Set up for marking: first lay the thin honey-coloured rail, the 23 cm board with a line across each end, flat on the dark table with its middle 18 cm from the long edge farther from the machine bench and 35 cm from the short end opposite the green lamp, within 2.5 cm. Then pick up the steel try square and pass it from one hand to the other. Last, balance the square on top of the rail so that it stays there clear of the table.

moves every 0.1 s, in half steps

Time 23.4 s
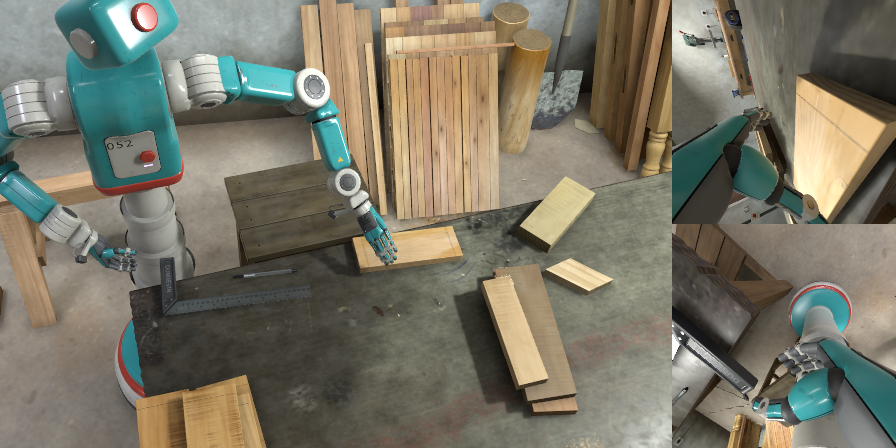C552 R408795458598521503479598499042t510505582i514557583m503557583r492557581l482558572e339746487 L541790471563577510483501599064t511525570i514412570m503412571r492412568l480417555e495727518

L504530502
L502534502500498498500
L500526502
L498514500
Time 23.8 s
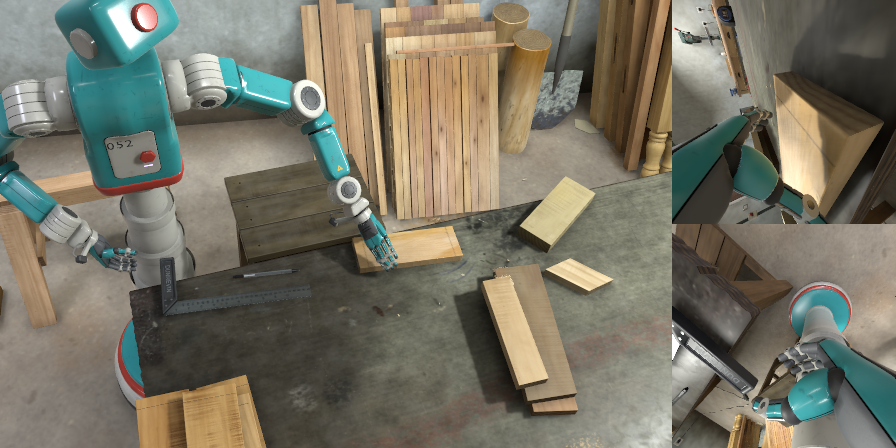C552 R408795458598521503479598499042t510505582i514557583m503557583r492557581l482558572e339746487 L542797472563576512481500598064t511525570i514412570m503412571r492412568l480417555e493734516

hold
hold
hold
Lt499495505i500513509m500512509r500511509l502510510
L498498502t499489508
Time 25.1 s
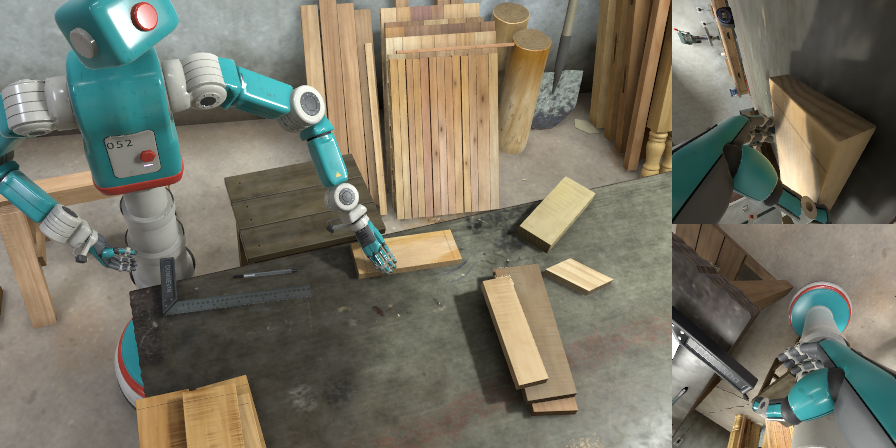C552 R408795458598521503479598499042t510505582i514557583m503557583r492557581l482558572e340746486 L540797466564576512481500598064t510516577i513425579m502426580r492431580l482432568e493735513

L479498440i501508503m500504501
L475498434t500494502i501510504m500505501
L471500434t500493503i501511504
L469498435t500492503m500506501
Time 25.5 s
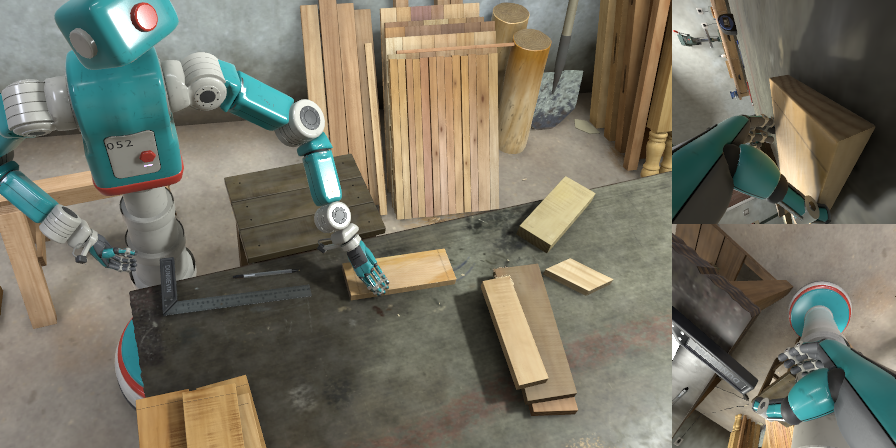C552 R408795458598521503479598499042t510505582i514557583m503557583r492557581l482558572e340746487 L535797452563576512481500598064t509516577i513425579m502426580r492432580l482432568e493737505

L467498437
L465500437
L461500439
L459500441
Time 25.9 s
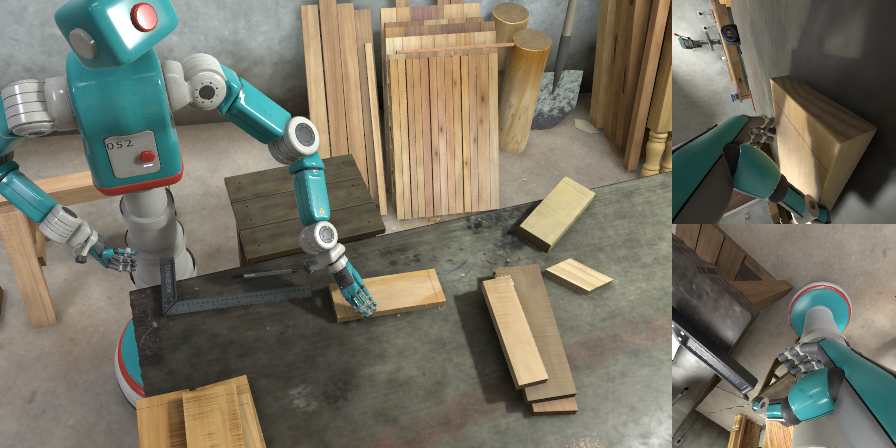C552 R408795458598521503479598499042t510505582i514557583m503557583r492557581l482558572e340746487 L528797439563577512481500598064t509516577i513425579m502427580r492432580l482432568e490742497

L454500444
L450498448
L445500454
L443500459t499493502i502511503
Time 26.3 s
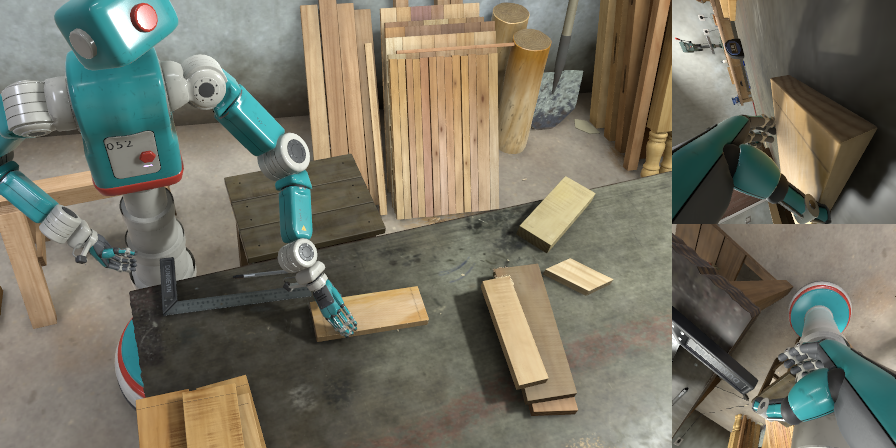C552 R408795458598521503479598499042t510505582i514557583m503557583r492557581l482558572e339746487 L517797428563576512481500598064t509516578i513425579m502427580r492432580l482432568e486746489

L438500467e480512474
L434500473
L431500483
L432500493
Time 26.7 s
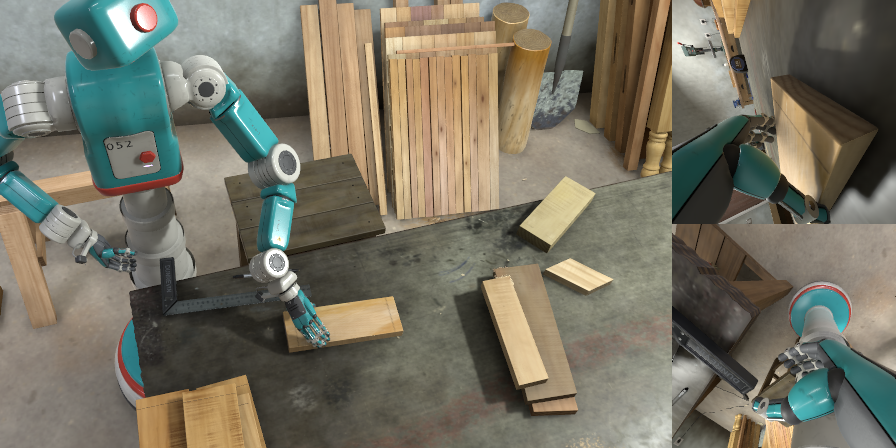C552 R408795458598521503479598499042t510505582i514557583m503557583r492557581l482558572e339746487 L504797422563576512481500598064t509516577i514426579m502427580r492432580l482432568e481749485

L440500501
L449500506
L459500509
L469500510
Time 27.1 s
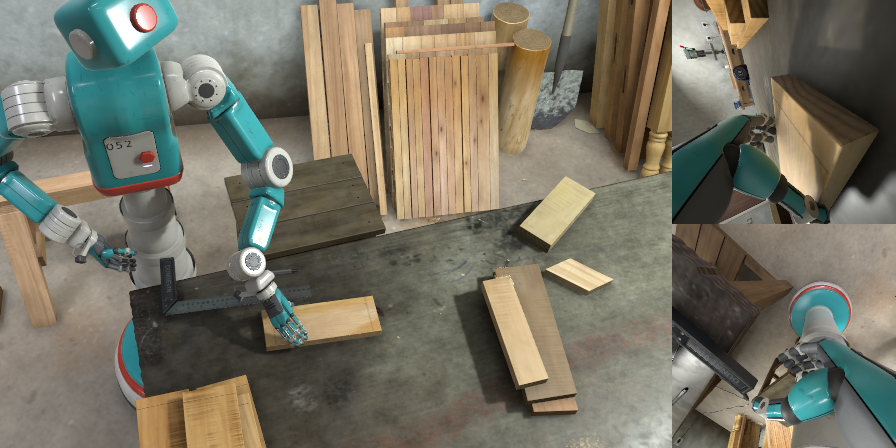C552 R408795458598521503479598499042t510505582i514557583m503557583r492557581l482558572e339746487 L494797423563577512481500598064t509515577i514426579m502427580r492432580l482432568e478751486

L479500506
L490500505t500495502i500511504m501506502
hold
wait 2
Lt498497501i500505502m500503500
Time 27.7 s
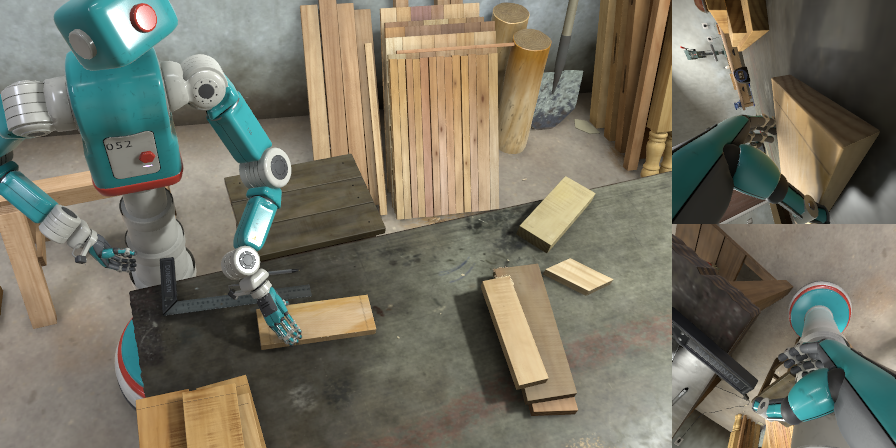C552 R408795458598521503479598499042t510505582i514557583m503557583r492557581l482558572e339746487 L492797424563577512481500598064t508516577i513423578m502426580r492431580l482432568e477752487

Lt501500500i500499500m500499500
Lt500502499i500498499m500498499r500498500l500498499
Lt501504497i500497497m500496497r500495499l500497498
Lt503507494i501492494m501490493r500486492l499487489
Lt500506494i501491493
Lt501503497i500495496
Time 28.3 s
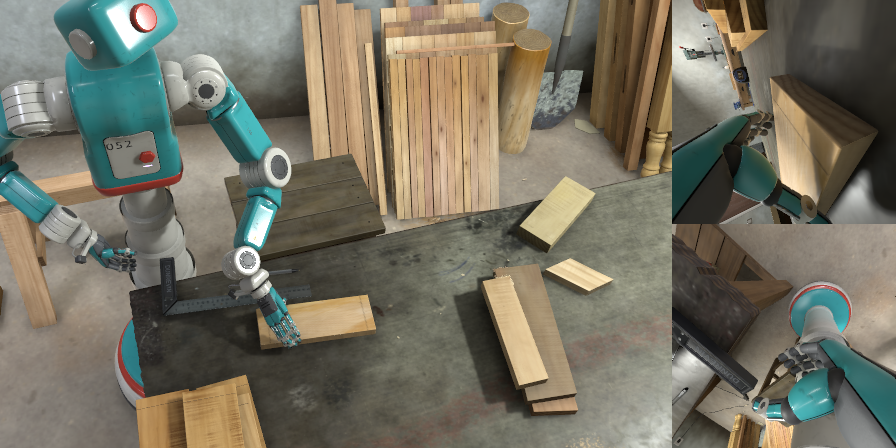C552 R408795458598521503479598499042t510505582i514557583m503557583r492557581l482558572e339746487 L492797424563577512481500598064t509523572i514415572m502416574r492419573l481421559e477752487

Lr500495497
R504502502500502500500 L500488502t501499501i500501501r500497498l500499499
R514508501 L498468502500502500500
R524514502500504500500 L492450503502508502500
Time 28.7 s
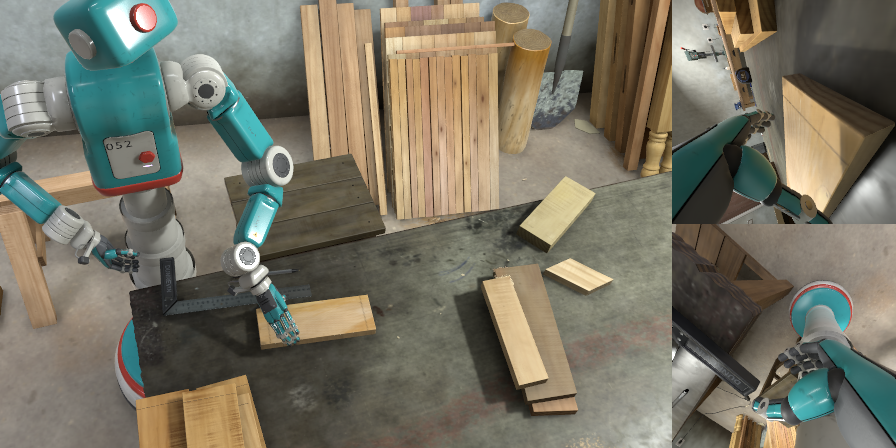C552 R410796458598521502479598500042t510505582i514557583m503557583r492557581l482558572e341747487 L491793424563577512483499598064t510522572i514416573m503415573r492415571l480419557e478752487

R532516503500504500500 L483440507504516504500
R540516501500504500500 L475442510505524508500
R546514502500504500500 L469456512505530510500
R546512502 L465466513505532512500
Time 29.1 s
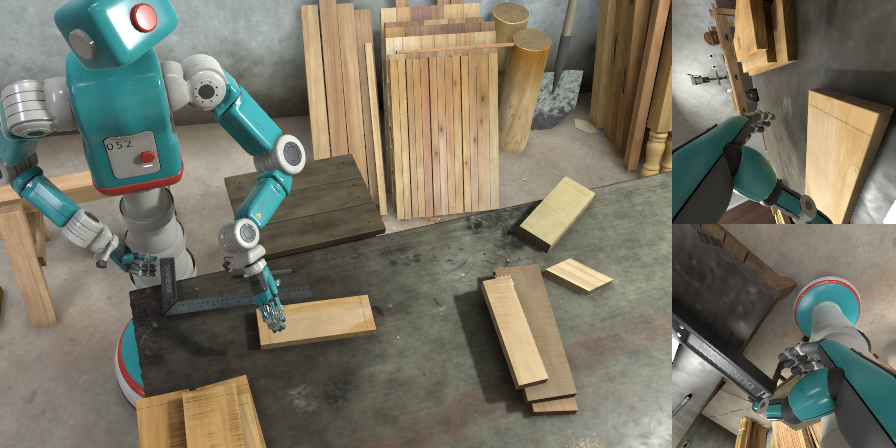C552 R419799458598521499479598500042t510505582i514557583m503557583r492557581l482558572e349752489 L486782425559580503502495600064t510522572i514416573m503415573r492415571l480419557e484748491

R544508501500502500500 L463470513507532513500
R540502499 L463472513507532511500
R534500501 L465472511507532511500
R528500502 L467472511505530510500
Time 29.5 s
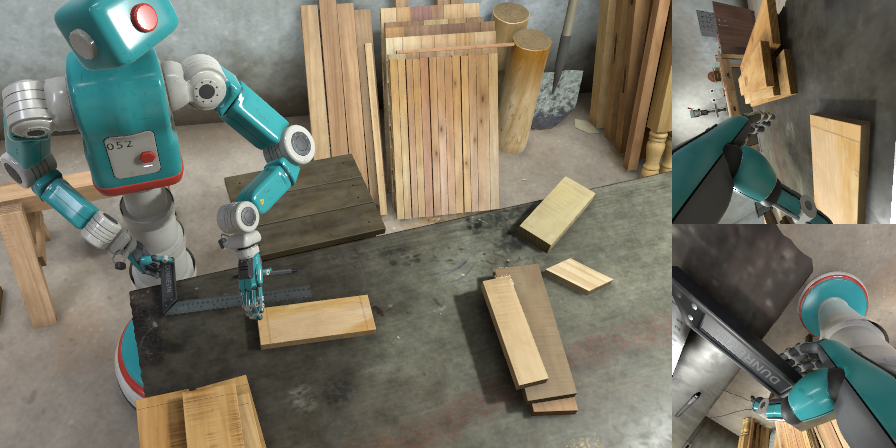C552 R427800458598521498479598501042t510505582i514557583m503557583r492557581l482558572e357756490 L478777427552585494526491596064t510522572i514416573m503415573r492415571l480419557e488744494

R524498500 L469474510505526510500
R520498500 L475478508505522508500
R514500501 L479482506503520508500
R508500503 L484488505502514506500
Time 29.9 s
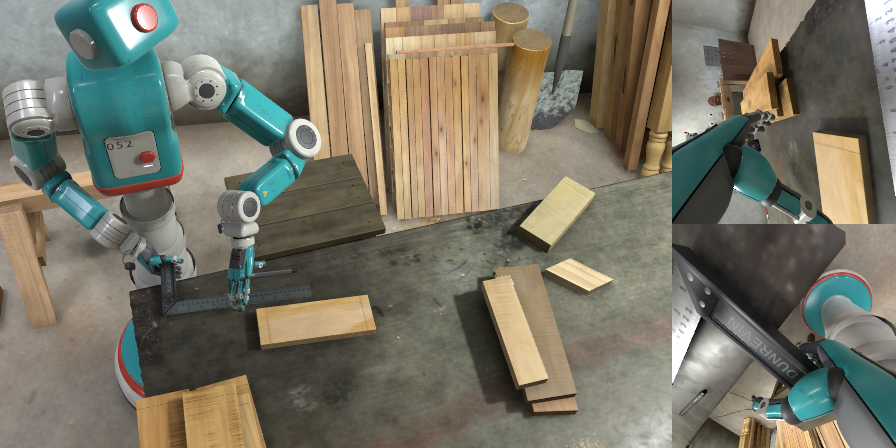C552 R431800458598521498479598501042t510505582i514557583m503557583r492557581l482558572e361757490 L473773429545589489542491590064t510522572i514416573m503415573r492415571l480419557e491740494

L492494503
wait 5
L498500500
hold
hold
hold
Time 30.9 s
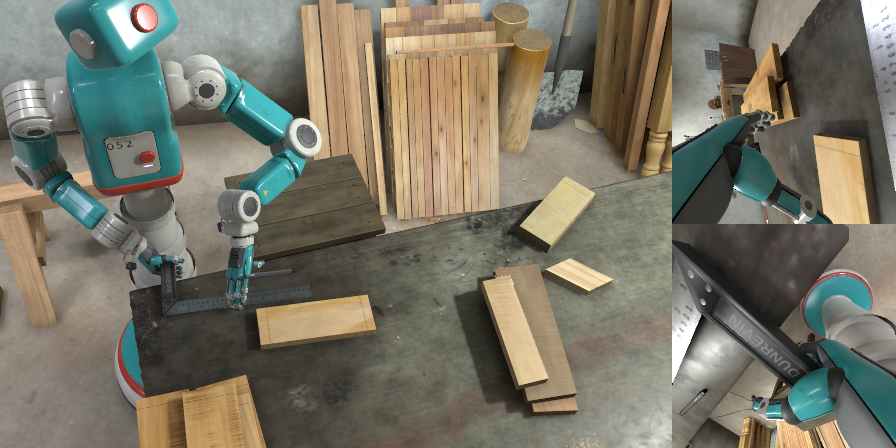C552 R431800458598521498479598501042t510505582i514557583m503557583r492557581l482558572e362757490 L473772429544589488543491590064t510522572i514416573m503415573r492415571l480419557e492740494

Rt500505500i500496500m500495500r500495500l500494500 Lt500494505i500513508m500512508r500512508l501510509
Lt500488508
Rt500505500i500496500m500495500r500495500l500494500 Li500514508m500513508r500512508l501511509
Rt500504500i500495500m500495500r500495500l500494500 Lt500492504i500513504m500513503r500513504l501509506
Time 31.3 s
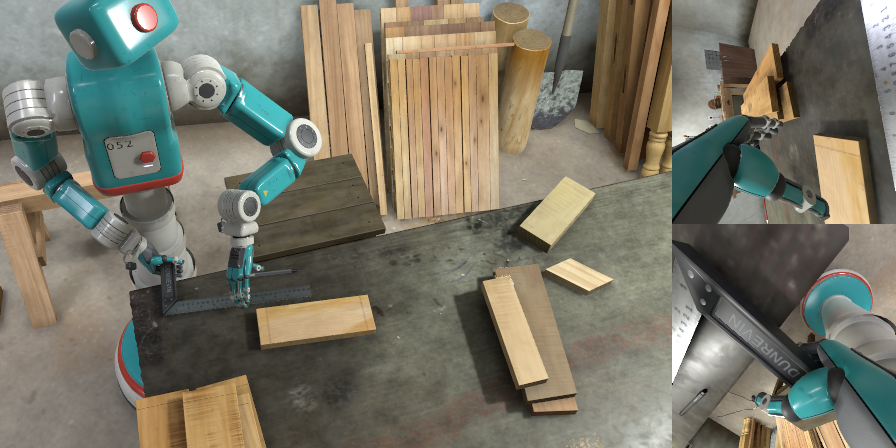C552 R431800458598521498479598501033t510510582i514553583m503552583r492552581l482552572e362757490 L473772429544589488543491590064t510512580i514429581m503428582r492427579l481430567e492740494

Rt500504500i500495500m500495500r500495500l500494500 Lt500489503i500512502m500513501r500513502l501510506
Rt500504500i500494500m500495500r500495500l500494500 Lt500488503i500505501m500501500r500506500l500504502
Rt500504500i500494500m500495500r500494500l500494500 Lt500474503i500507502m500503501r500502500l500502501
Rt500505500i500494500m500495500r500494500l500495500 Lt500495500i500502500m500504500r500503500l500502501
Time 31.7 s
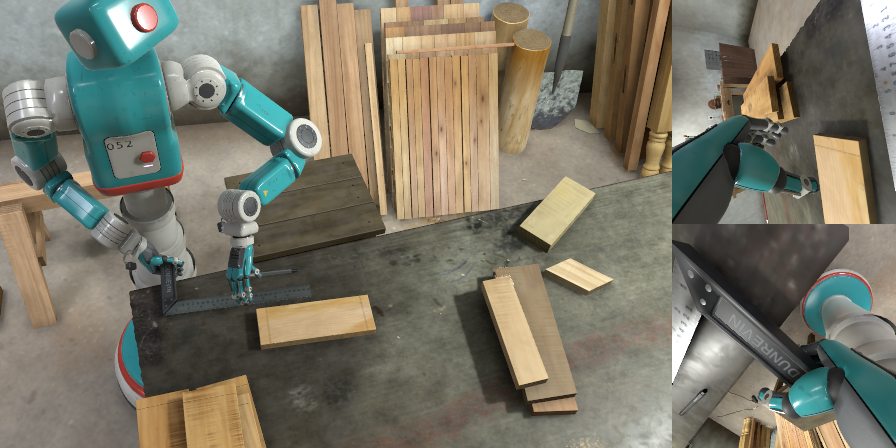C552 R431800458598521498479598501022t510514582i514546583m503546583r492545581l481544572e362757490 L473772429544589488543491590047t510494584i514439584m503435583r492436580l482436570e492740494

Rt500505500i500494500m500495500r500494500l500495500 Lt500500499i500502499m500505500
Rt500505500i500493500m500495500r500494500l500495500 Li500498499m500504500l500503501
Rt500505500i500493500m500495500r500494500l500495500 Lt500499500i500499500m500502500
Rt500505500i500493500m500495500r500494500l501495500 Lt501476496i499511500m500508499
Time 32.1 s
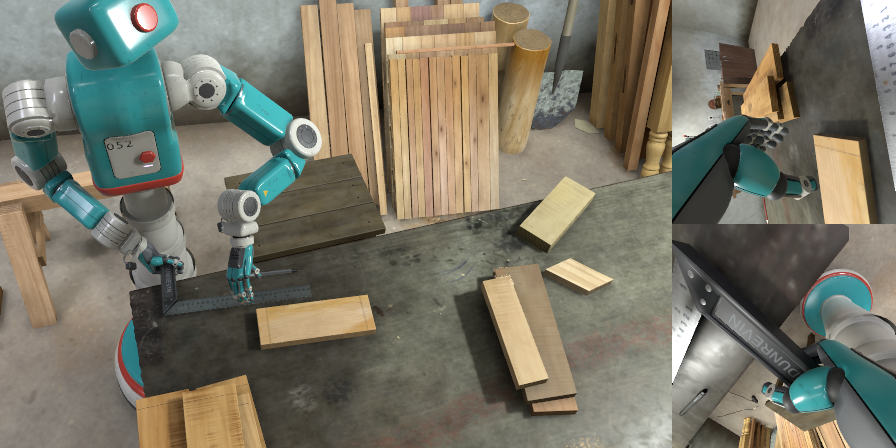C552 R431800458598521498479598501009t510520582i514538583m503540583r492538581l481538572e362757490 L473772429544589488543491590046t510496583i514440583m503441583r492440580l482440571e492740494

Rt500505500i500493499m500495500r500494500l501495500 Lt500500499i500501500m500501500
Rt500505500i500498499m500495500r500495499 Lt500506499i500499499m500498500
Rt500505500m500495500l500498500
Rt501510496i499492497m500498498r500495500l500496500 Lt500506500m500498500l500501500
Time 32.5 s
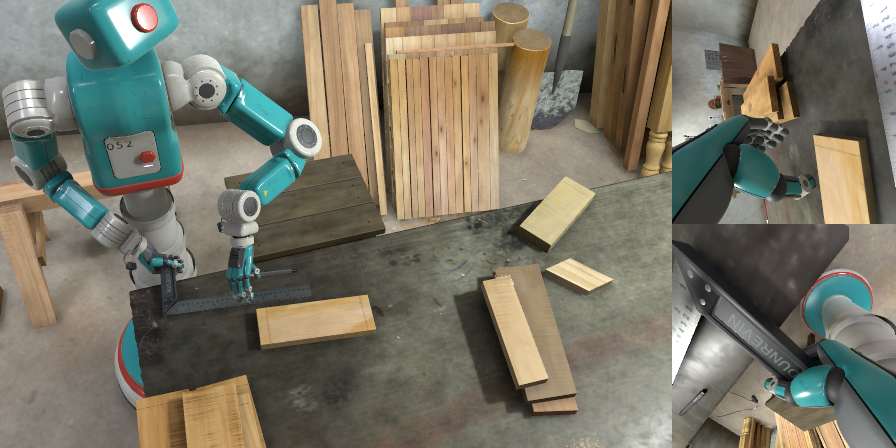C552 R431800458598521498479598501000t510525583i514537583m503534583r492532580l482534572e362757490 L473772429544589488543491590046t510497582i514441583m503441583r492440580l482439571e492740494

Rt504526484i498481491m500494495
Rt507535469i497473483m501491493
R498494500t508534467i497472480m501491494r503491495 L494498502502504500500
R500486500t507530472i497471479m501494496 L488498501502510502500l500500501
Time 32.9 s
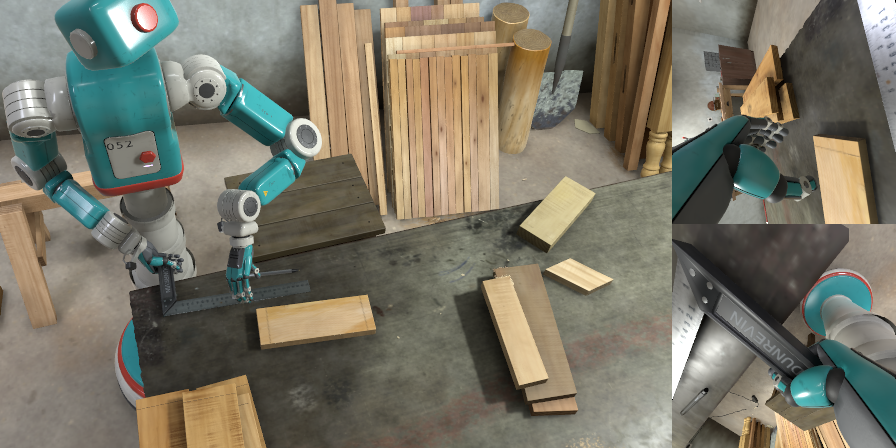C552 R431799458598521498479598501000t511533578i514535583m503527577r492528580l482531572e362757490 L472772429544589488545490589047t510497582i514441583m503441583r492440580l482440571e492740494

R500476498t506528475i496471478r502493496 L480496500504518506500
R500468498t506526478i496472479m500498499r501497498 L474496500505524508500
R504460496t504521485i497474483m500500501r500499500 L470496500505528510500l500499500
R507454492498498500500t505524481i497474482m500499500r500499499 L468496499505530512500
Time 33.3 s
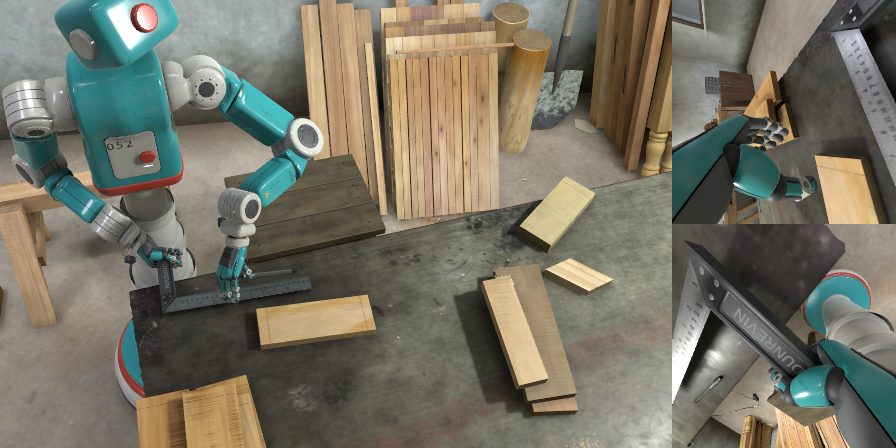C552 R432792457598521498479598501000t511532579i514534583m503526577r492526579l482530572e362757491 L467772428535592484561491579047t510497582i514441583m503441583r492440580l482440572e492739493

R515452485500494500500t506527476i496472479m500498499r501499500 L468496499507532513500
R526456476500490498500t506529474i496471477e517514459 L466494497507534513500
R532466470500488498500i496470477m500497498r501497498e519516439 L466494497507534513500
R533480468500486498500t506528475r501496497e521514435 L466496497505532510500
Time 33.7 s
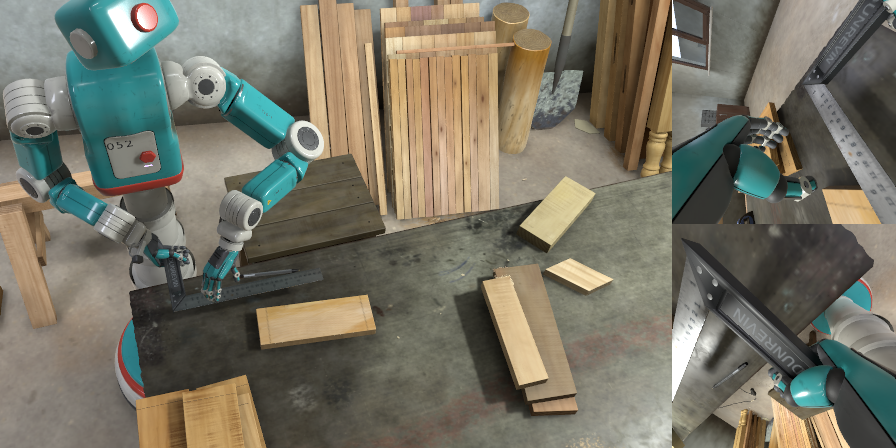C552 R438784452598521506479598500000t510533578i514534583m503525577r493526579l482530572e365760484 L460771427522596482579494561047t510497582i514441583m503441583r492440580l482439571e493738490

R530488470500486498500i496471478e523510440 L468496499505530510500
R528488472498488498500e521506441 L472496500505528510500
R524490476498490498500t507528476i496470477r501499500e516502445 L476496500505526508500
R520492479500490498500e516498453 L478496500506522506500
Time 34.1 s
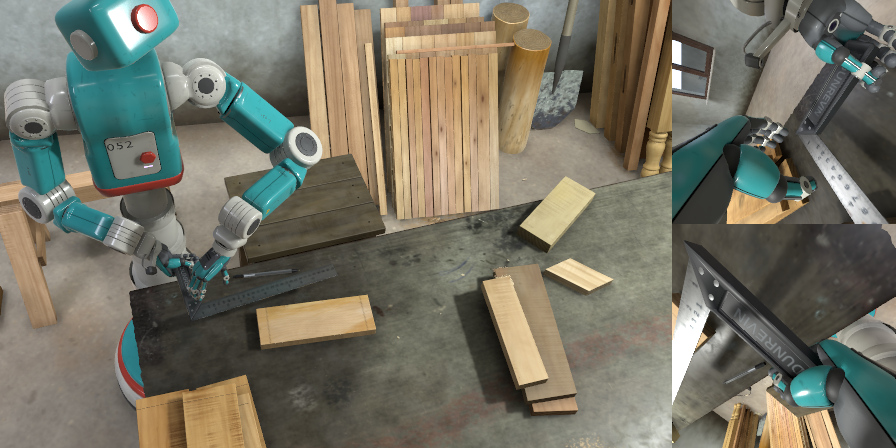C552 R445783446597519514481598498000t510533578i514534583m503525577r493526578l482530572e369761472 L454771427511598483590497544047t510497582i514441583m503441583r492440580l482439571e492738486

R517492483500492498500e515496461 L480496498504516506500
R513494487498494498500i496470476r500498497e513496467 L486498499502512504500
R509496491498496500500e508496477 L490498501502508504500
hold
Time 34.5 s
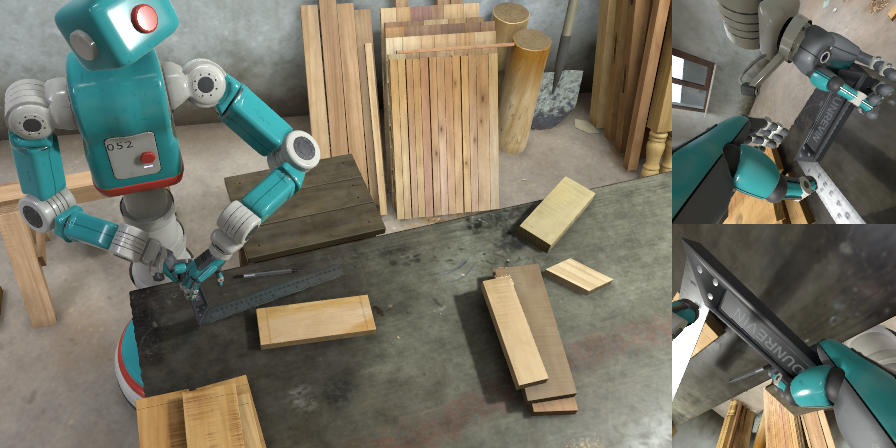C552 R448782443596519518481598497000t510533578i514534582m503525577r494525577l482530572e372760465 L451770427506598484593500536047t510497582i514441583m503441583r492440580l482439571e491738483

Rt507527477r499501500
hold
hold
L486514505504498502500
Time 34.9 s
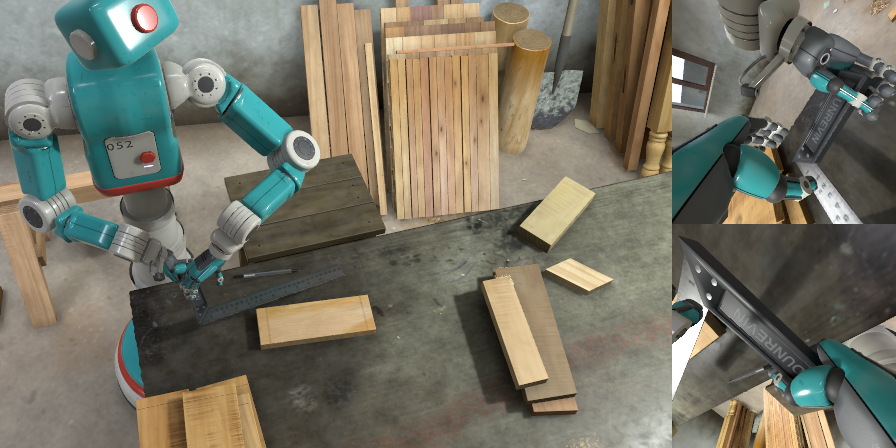C552 R448782443596519518481598497000t510533578i514534582m503525577r493527577l482530572e372760465 L451771427506599484593500536047t510497582i514441583m503441583r492440580l482439571e491738483

L475530506508498505500
L473538508508498505500
L477538510506498502500
L483532511
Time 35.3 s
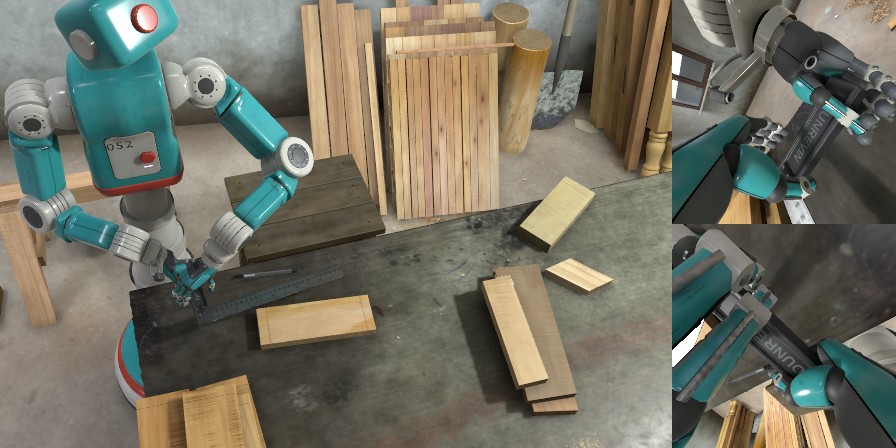C552 R447782443596519518481598497000t510533578i514533582m503525577r493527577l482530572e372760465 L446779429503599489593501538047t510497582i514441583m503441583r492440580l482439571e488742483

L489522509
Rt507527478i496470475r500500501 L494512506
hold
hold
hold
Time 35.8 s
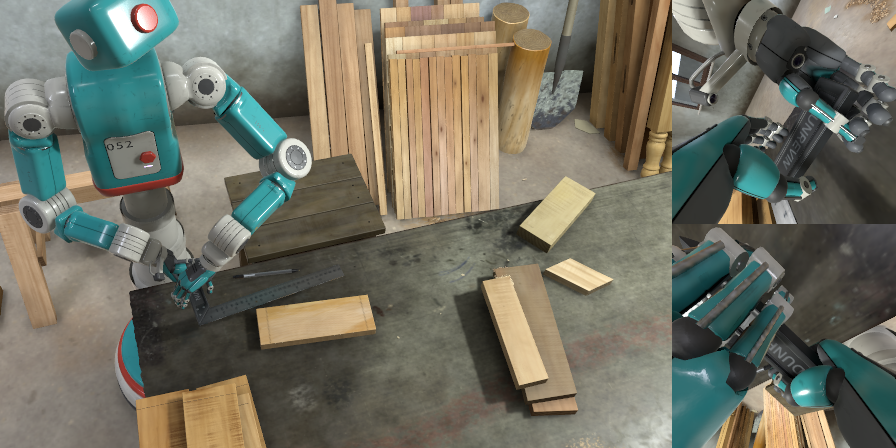C552 R448782443596519518481598497000t510533578i514533582m503525577r493527578l482530572e372760465 L445781429503599489593501538047t510497582i514441583m503441583r492440580l482439571e487743484

Rr501498499 Lt500487500i500513500m500512500r500511500l500512501
hold
Lt500488500i500512500m500512500r500511500l500511500
Lt500498500i500502500m500504500r500506500
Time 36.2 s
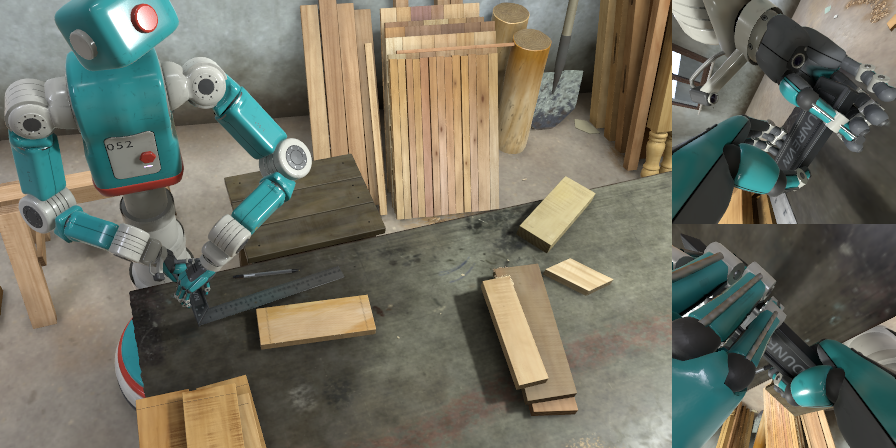C552 R447782443596519518481598497000t510533578i514533582m503525577r493526578l482530572e372760465 L446781429503599489593501538027t510489582i514452583m503452583r492451581l482452572e487743484

Lt502482495i500509498m500502499
Lt504464483i499518494m500507497
Lt507457471i499525489m500511495r501508497
Ri496469475r500499498 Lt506459472m500512495r501510497
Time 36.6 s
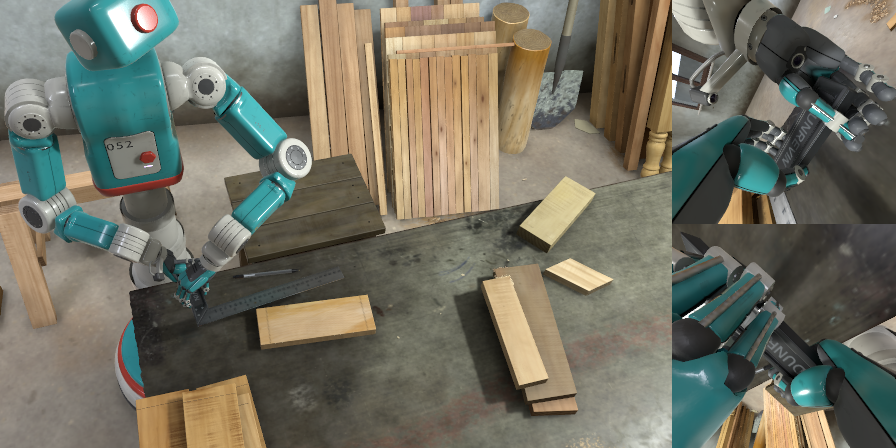C552 R447782443596519518481598497000t510533578i514533582m503525577r494526578l482530572e372760465 L446781429503599489593501538024t510486582i514452583m502452582r492452581l482453572e487743484

R498498502 Lt507458469i500529486m501516493l500505500
Lm501516494r500509498
Ri495468473r499501500
Lt507457468
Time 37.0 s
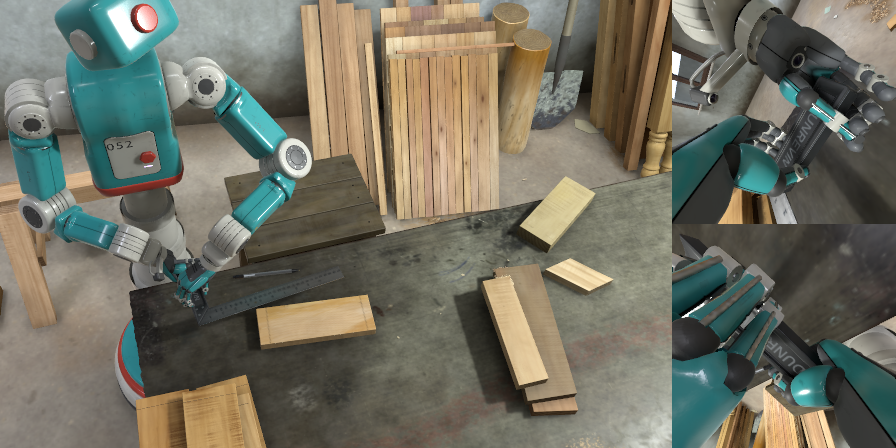C552 R447782443596519518481598497000t510533578i514534583m503525577r493526576l482530572e372760465 L445781429503599489593501538024t510487582i513453583m503453582r491453581l481457572e487743484

Rr499502501
Rt504515491i497481490m500499500r500501500
Rt501500500i500501500m500499500r501499500
Rt500498500i500503500m500502500r501501500l500502500
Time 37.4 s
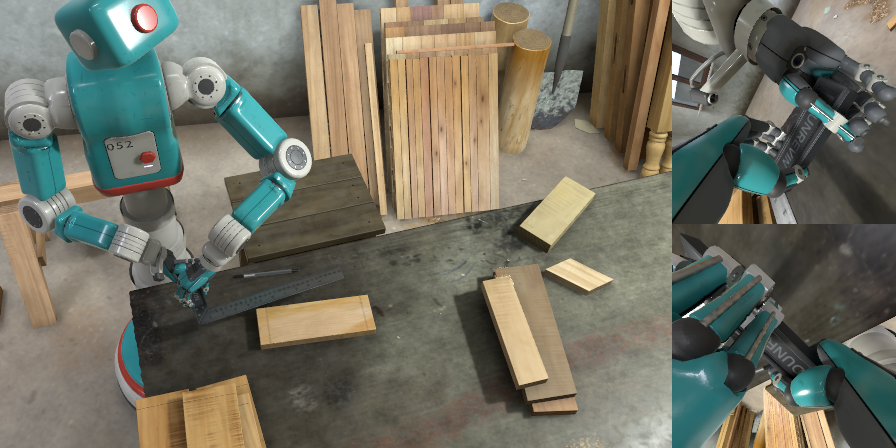C552 R447782443596519518481598497000t511531579i515536583m503525578r493527577l482531572e372760465 L446781429503599489593501538024t510487582i513453583m503453582r491453581l482458572e487743484

Rt499497500i500504500m500505500r500503500l500504500
Rt499488501i500511499m500515503r500514502l499512501
Rt499471503i500523499m500526505r500523503l500522501 Li500527487m500513495
Rt499473503i499520499m500524505r499524503l499522500
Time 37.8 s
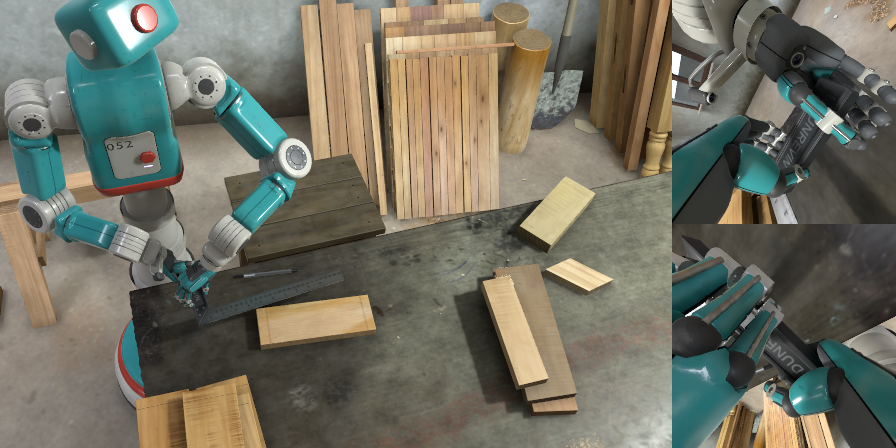C552 R447782443596519518481598497024t510515582i515552583m503544581r493544580l481547574e372760465 L445781429503599489593501538024t510487582i513454583m502453582r491454581l482458572e487743484

Rt500484501i499511499m500517502l500514500
Ri499501500r499509500l501508499 L498498502
Rm499504500
R490500501 L504498500500498500500
